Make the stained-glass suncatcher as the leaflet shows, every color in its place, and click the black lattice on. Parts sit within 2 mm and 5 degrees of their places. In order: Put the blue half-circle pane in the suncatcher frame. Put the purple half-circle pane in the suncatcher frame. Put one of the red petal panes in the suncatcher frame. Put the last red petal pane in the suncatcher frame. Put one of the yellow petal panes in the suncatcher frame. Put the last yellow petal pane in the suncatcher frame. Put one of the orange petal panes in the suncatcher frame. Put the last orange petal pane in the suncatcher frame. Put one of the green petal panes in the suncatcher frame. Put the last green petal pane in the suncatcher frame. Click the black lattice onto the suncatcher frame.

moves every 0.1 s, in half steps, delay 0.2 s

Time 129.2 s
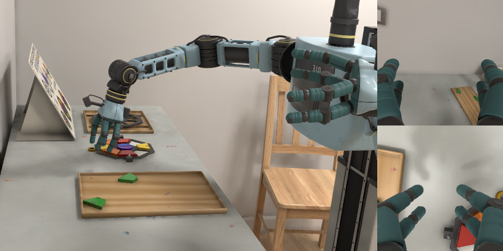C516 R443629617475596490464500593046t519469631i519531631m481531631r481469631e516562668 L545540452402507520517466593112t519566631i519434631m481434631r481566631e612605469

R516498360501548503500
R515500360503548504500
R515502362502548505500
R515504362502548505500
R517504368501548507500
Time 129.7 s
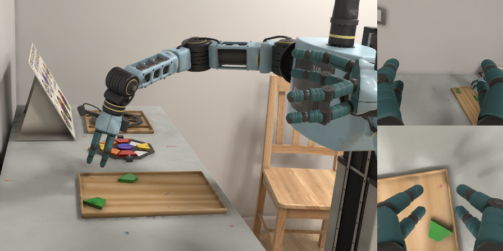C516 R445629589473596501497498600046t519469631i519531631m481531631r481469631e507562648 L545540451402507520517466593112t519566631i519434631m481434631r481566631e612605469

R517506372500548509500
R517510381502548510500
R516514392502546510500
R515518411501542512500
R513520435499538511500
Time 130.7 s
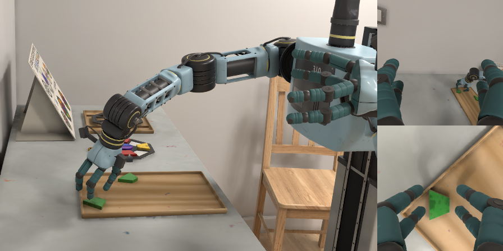C516 R449634555468593518548499588046t519469631i519531631m481531631r481469631e510567606 L545540451402507520517466593112t519566631i519434631m481434631r481566631e612605469

hold
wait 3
R502498505
hold
hold
hold
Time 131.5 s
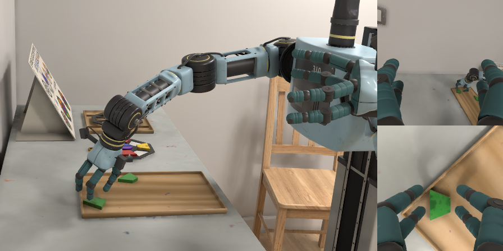C516 R449634555468593518548500588046t519469631i519531631m481531631r481469631e510567607 L545540451402507520517466592112t519566631i519434631m481434631r481566631e612605469

hold
R498512504500502500500
R496524504
R496534504
R498534504498502499500t500506500i500494500m500494500r500506500
R501526503t500512500i500488500m500488500r500512500
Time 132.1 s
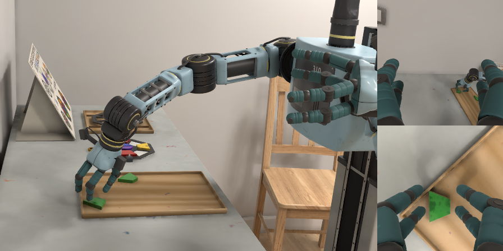C516 R449636555468593518549499587046t519469631i519531631m481531631r481469631e511569605 L545540451402507520517466592112t519566631i519434631m481434631r481566631e612605469

R503516504t500512500i500488500m500487500
R504508502t500501500i500498500m500497500r500502500
Rt500499499i500499499m500495498r500504499
Rm500495498
hold
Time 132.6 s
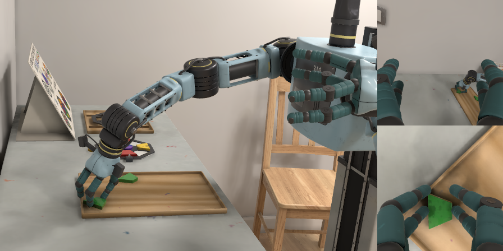C516 R448640556469593518549500587027t519478631i519521631m481525632r481474632e512570604 L545540451402507520517466593112t519566631i519434631m481434631r481566631e612605469

Rr500504499
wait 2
R502490501
R503472504500498500500
R503460517501486498500
R504456536500472496500
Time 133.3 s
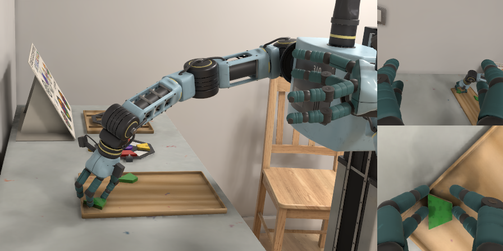C516 R448639555469593518549500587027t519478630i519521630m481526631r481474631e511570605 L545540451402507520517466592112t519566631i519434631m481434631r481566631e612605469

R510464561500460491500
R513472581498454490500
R516478598499452488500
R518482607498452490500
R519486615498452490500
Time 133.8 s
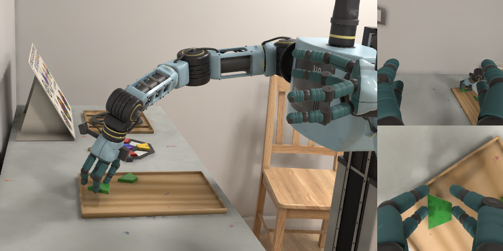C516 R450632566469595510526498597027t519478630i519521630m481525631r481474631e506565625 L545540451402507520517466592112t519566631i519434631m481434631r481566631e612605469

R519488617497452492500
R521492623499452493500
R523494623498452495500
R524496626498452495500
R524496626497452496500
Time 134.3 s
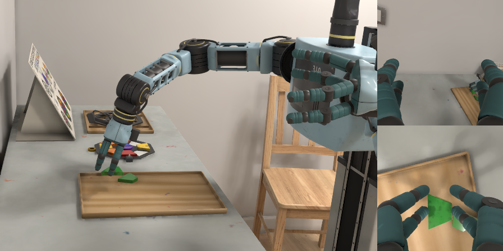C516 R453630589472596499493499600027t519478630i519521630m481525631r481474631e509563653 L545540451402507520517466592112t519566631i519434631m481434631r481566631e612605469

R526498627497452496500
R526498627496452498500
R526500627496452498500
R525502624497452501500
R525504624496452503500
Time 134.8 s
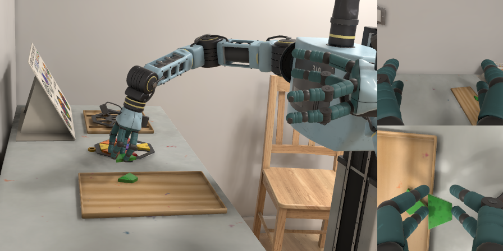C516 R458630611475596489464501593027t519478630i519521630m481525631r481474631e519562672 L545540451402507520517466592112t519566631i519434631m481434631r481566631e612605469

R525506620496452503500
R526508618496452504500
R525510611496452504500
R524512604495452506500
R521516591496454507500
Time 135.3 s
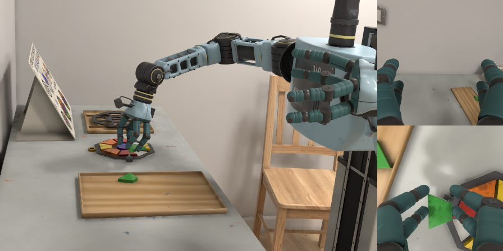C516 R463631637479595478433502574027t519478630i519521630m481525631r481474631e537560689 L545540452402507520517466593112t519566631i519434631m481434631r481566631e612605469

R517520573496458509500
R514522552496464507500
R509516531497476505500
R506510514498486504500
hold
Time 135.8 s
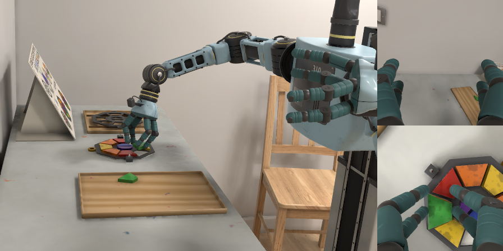C516 R466635651482593469415500552027t519478630i519521630m481525631r481474631e545560693 L545540452402507520517466593112t519566631i519434631m481434631r481566631e612605469

hold
R502498501
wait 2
R501504498
R499512497500498500500
R499518497
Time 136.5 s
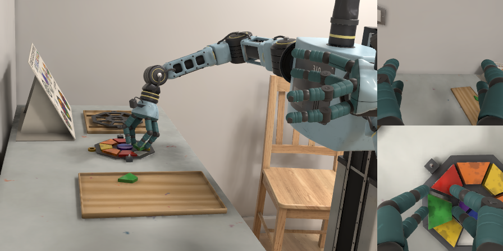C516 R466636651481593468414500550027t519478630i519521630m481525631r481474631e545560693 L545540452402507520517466593112t519566631i519434631m481434631r481566631e612605469

R501518498
R502514501t500499500i500502500m500497499r500503499
R502510501t500496501i500505501m500500499r500500499
Rt500494501i500507501m500503500r500498500
Ri500506501r500497501
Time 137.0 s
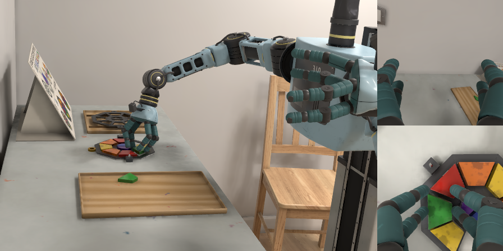C516 R466639651482593468413500550030t519477631i519523630m481526631r481474631e544561692 L545540452402507520517466593112t519566631i519434631m481434631r481566631e612605469

Rt500497500m500503501
R503500499r500499500
Rm500503501
Rm500502500
Rm500502500
R500500500
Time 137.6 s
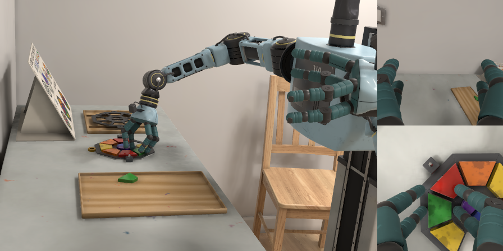C516 R466639651482593468413500550040t519472631i519528631m481528631r481472631e544561692 L545540452402507520517466593112t519566631i519434631m481434631r481566631e612605469

R501500498
hold
hold
Rm500502500
hold
hold
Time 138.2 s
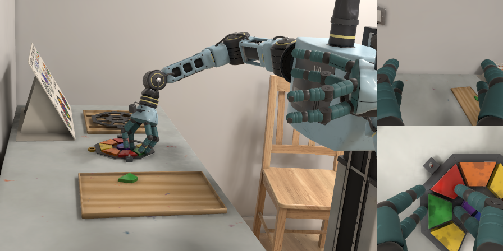C516 R466639651482593468413500550040t519472631i519528631m481529631r481472631e543561692 L545540452402507520517466593112t519566631i519434631m481434631r481566631e612605469

R500486500
R502470496t500497500i500503500m500504501r500497501
R500456482m500505501
R500450460t500498500m500502500r500498500
R502456425501498498500m500500499
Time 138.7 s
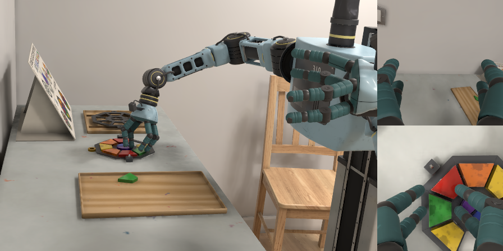C516 R466637650482593468413500550043t519470631i519529631m481531631r481471631e544561692 L545540452402507520517466593112t519566631i519434631m481434631r481566631e612605469

R501462395e460494482
R498472374m500499500
R498480365501498498500
R500488361
R503494360500496500500
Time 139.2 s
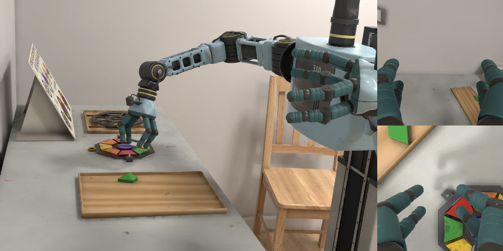C516 R465629630483594469413500549045t519469631i519531631m481532631r481469631e537560689 L545540452402507520517466593112t519566631i519434631m481434631r481566631e612605469

R503500360
R502506362
R500512375500498500500
R502518394
R501524422500498500500
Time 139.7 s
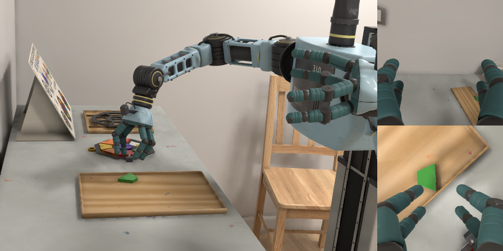C516 R465629603484594469412501547045t519469631i519531631m481531631r481469631e523562677 L545540451402507520517466593112t519566631i519434631m481434631r481566631e612605469

R504528448
R502520474
hold
R501504498
hold
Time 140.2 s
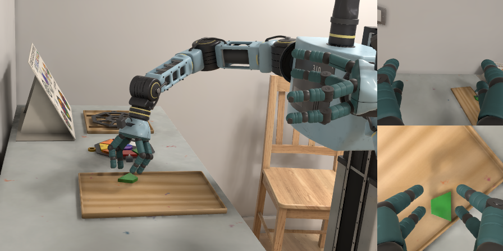C516 R465634591485594469411501546045t519469631i519531631m481531631r481469631e517564669 L545540451402507520517466593112t519566631i519434631m481434631r481566631e612605469

hold
hold
R500512504
R501524507501500503500
R501534507e499506497
R500532504t500506500i500494500m500494500r500506500e496504494
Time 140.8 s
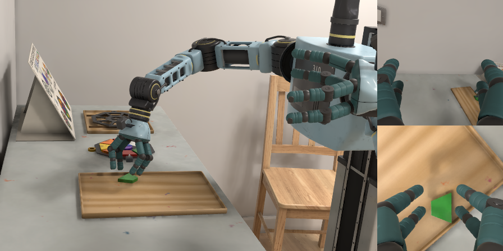C516 R465635591484594469411501546045t519469631i519531631m481531631r481469631e517565669 L545540451402507520517466593112t519566631i519434631m481434631r481566631e612605469

R501526503t500512500i500488500m500488500r500512500
R502516501t500512500i500488500m500488500r500512500
Rt500502499i500497499m500497499r500502499
Rt500499499i500499498m500495498r500504498
R501508503i500500499
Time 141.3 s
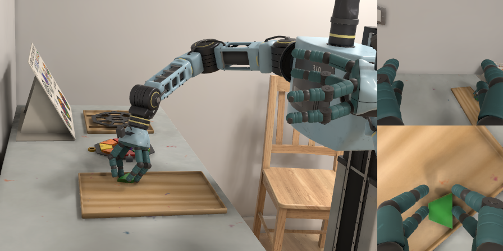C516 R465640592483594470411499546024t519480631i519521631m481526632r481475632e517565668 L545540451402507520517466593112t519566631i519434631m481434631r481566631e612605469

hold
Rm500495499r500504500
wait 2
R502488501
R503472504500502500500
R499460515501514498500
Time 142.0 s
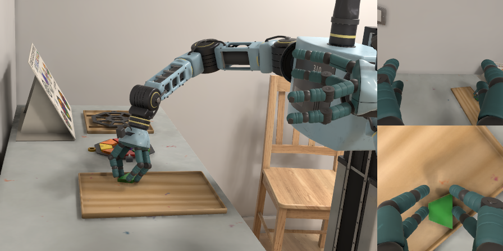C516 R465640592484594470411499546026t519478630i519521630m481526631r481475631e517565668 L545540451402507520517466592112t519566631i519434631m481434631r481566631e612605469

R498458530503528495500
R495464551504540491500
R492472565504546491500
R491478580506548492500
R491484589505548494500
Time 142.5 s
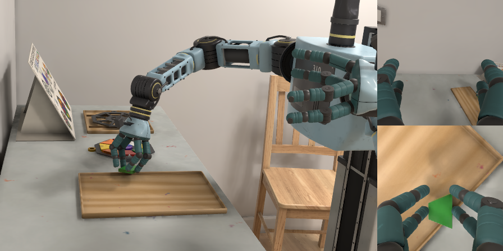C516 R464633599482595475421502562026t519478630i519521630m481526631r481475631e519562672 L545540451402507520517466593112t519566631i519434631m481434631r481566631e612605469

R493486595505550494500
R492490597504550496500
R493492599506550496500
R494494602506548496500
R493494604505548498500
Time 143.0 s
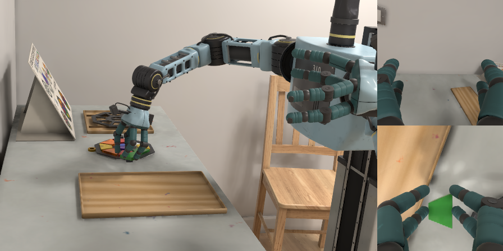C516 R462630617479596484447502585026t519478630i519521630m481526631r481475631e526561680 L545540452402507520517466593112t519566631i519434631m481434631r481566631e612605469

R494494606504548500500
R494496606504550500500
R495498607504550502500
R494500605504550502500
R496502606503550504500
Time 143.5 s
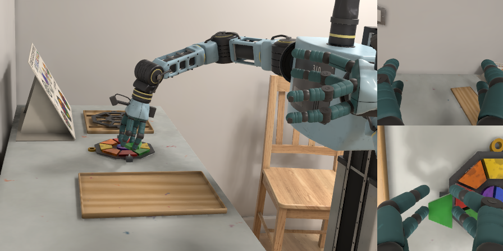C516 R460630638476597495479500598026t519478630i519521630m481526631r481475631e533560686 L545540452402507520517466593112t519566631i519434631m481434631r481566631e612605469

R497504604504550504500
R498506602504550506500
R498506597504548506500
R499508596503548508500
R500512589502548510500
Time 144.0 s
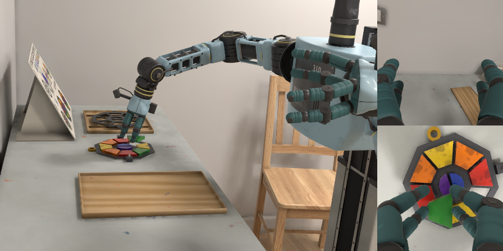C516 R459631659473596506513498599026t519478630i519521630m481526631r481475631e540559691 L545540452402507520517466593112t519566631i519434631m481434631r481566631e612605469

R501516583502548510500
R502520568502546510500
R502522550500540509500
R503518530501528507500
hold
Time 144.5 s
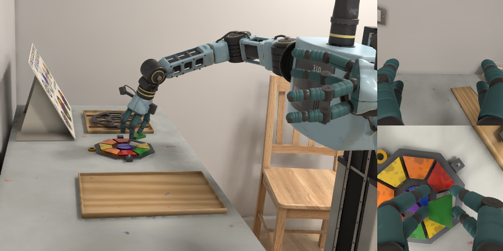C516 R459634674471594515542499591026t519478630i519521630m481526631r481475631e543559692 L545540452402507520517466593112t519566631i519434631m481434631r481566631e612605469

hold
hold
R503498499
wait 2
R503504499
R501512498
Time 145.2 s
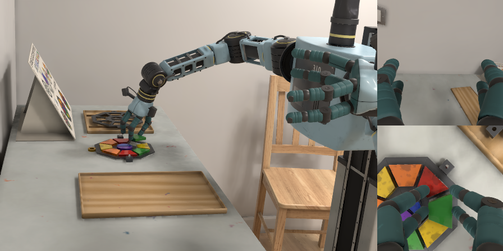C516 R459635677470594518550500587026t519478630i519521630m481526631r481475631e544560693 L545540452402507520517466593112t519566631i519434631m481434631r481566631e612605469

R501518498
R501518498
R502514501t500499500i500502500m500497499r500503499
R502510501t500496501i500505501m500499500r500500499
R502506501t500494501i500507501m500503500r500497500
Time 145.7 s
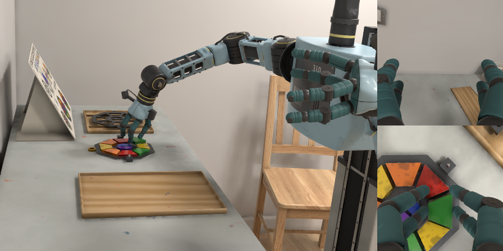C516 R459638677470594518550500587027t519478630i519521630m481526631r481474631e543560692 L545540452402507520517466593112t519566631i519434631m481434631r481566631e612605469

Ri500507500r500497500
Ri500505500m500503500
Rt500498500
hold
Rr500498500
R503494499
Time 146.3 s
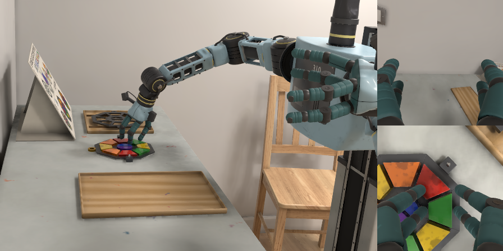C516 R459639677470594518550500587041t519471631i519529631m481529631r481472631e543560692 L545540452402507520517466593112t519566631i519434631m481434631r481566631e612605469

R503478499
R499464502500494500500t500491500i500510500m500509500r500487500
R492452507498482499500t500479500i500522500m500521500r500478500
R486450515499468497500t500476500i500525500m500525500r500476500
R477454524499460497500
R471460530499456497500
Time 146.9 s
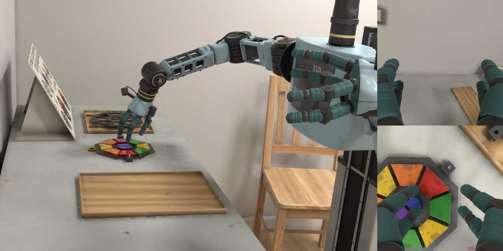C516 R458633678469594515543500590076t519453632i519545631m481545631r481454631e544559693 L545540452402507520517466593112t519566631i519434631m481434631r481566631e612605469

R468468533499454497500m500504500
R467474535499452497500
R468482538498452499500
R468486538499452502500
R469492536501454503500e479498489
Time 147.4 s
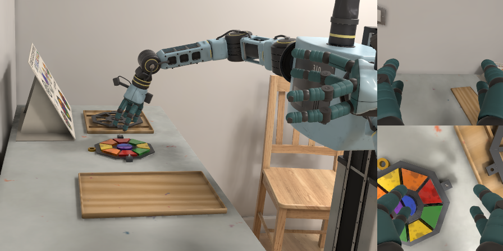C516 R451627684468595504512500599093t519446631i519555631m481555631r481446631e543559692 L545540452402507520517466593112t519566631i519434631m481434631r481566631e612605469

R472502533500454504500e476498490
R477514529500454504500
R482520522500458504500
R490516515
R496508507501486503500
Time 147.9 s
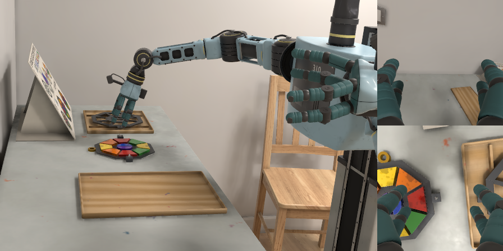C516 R446628690467594493480501598093t519446631i519555631m481555631r481445631e538559690 L545540452402507520517466593112t519566631i519434631m481434631r481566631e612605469

hold
hold
hold
hold
B500494500
B500483500
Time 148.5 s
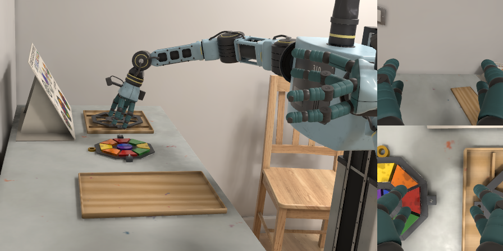C516 R445629691467594491474500597093t519446631i519555631m481555631r481445631e537560689 L545540452402507520517466593112t519566631i519434631m481434631r481566631e612605469

B500469499
B500456499
B500446499
B500441499
B499441498
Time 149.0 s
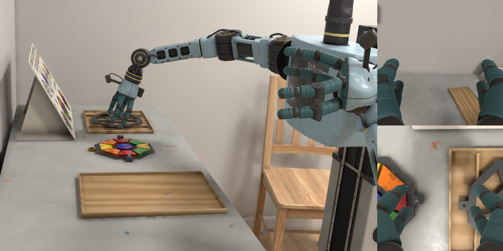C516 R442629704467594491474500597093t519446631i519555631m481555631r481445631e533560705 L541540465402507521517466592112t519566631i519434631m481434631r481566631e607605485

B499444498
B500452499
B500462500
B500476500
B500489500
